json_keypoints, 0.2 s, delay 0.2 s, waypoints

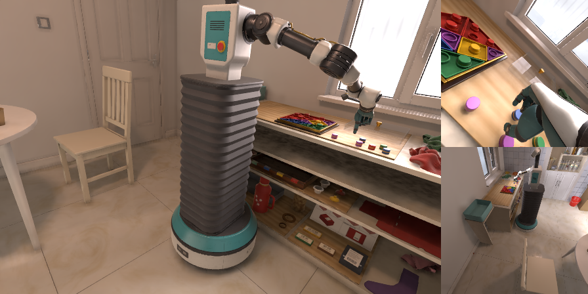R 383 -575 877, 2 0 -100, 99 12 2, 25, tips 15 19 125, 15 74 126, 6 44 74, -10 40 66, -21 39 60. Base. Camera -940 -750 1215, 72 57 -40, 65 -76 7
{"arm": {"points": [381.0, -575.6, 996.5, 360.7, -577.9, 876.1, 405.6, -572.5, 876.9], "thumb": [15.0, 18.7, 124.5], "index": [15.4, 74.2, 125.9], "middle": [6.4, 43.7, 74.0], "ring": [-10.1, 40.2, 65.9], "little": [-21.1, 38.8, 59.6]}, "base": [0.0, 0.0, 0.000]}

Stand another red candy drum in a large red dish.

{"arm": {"points": [349.5, -663.1, 989.4, 328.4, -664.1, 869.0, 374.8, -661.2, 869.8], "thumb": [15.1, 18.1, 124.5], "index": [15.4, 75.6, 125.9], "middle": [6.4, 43.7, 73.5], "ring": [-10.2, 40.0, 65.0], "little": [-21.5, 38.8, 59.9]}, "base": [-0.3, -0.9, -0.001]}
